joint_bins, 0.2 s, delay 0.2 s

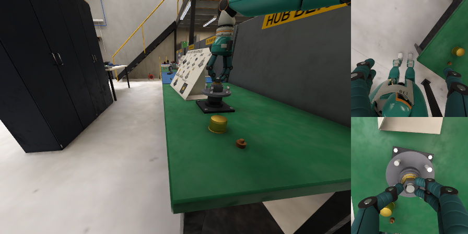R joints 66 83 -51 70 92 -94 112, 476 -537 138, -1 1 -100, -32 -95 0, 19, tips 0 -19 145, 12 17 146, -12 16 145. L joints 124 31 -72 86 -63 97 -5, 366 -65 321, 0 0 -100, 0 -100 0, 126, tips 0 75 145, 12 -74 147, -12 -74 147. Torso joints 481. Camera 179 -58 215, 69 -56 -45, -63 -78 0

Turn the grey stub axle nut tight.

127 128 129 129 128 128 117 8 128 123 131 128 131 129 128 131 130 128 128 128 128 128 128 128 255 128 128 128 128 128 128 128 128 128 128
